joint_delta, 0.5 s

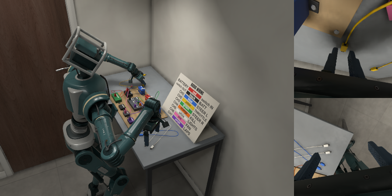R joints 113 102 -90 129 -78 111 -97, 260 -417 205, -1 1 -100, -81 -58 0, 110. L joints 92 61 -113 96 59 -49 61, 567 365 31, 52 9 -85, -18 98 0, 25. Torso joints 394. Base. Camera -169 -1259 1109, 35 74 -57, 90 -43 -1

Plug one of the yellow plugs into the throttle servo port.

L480493499490483516513500
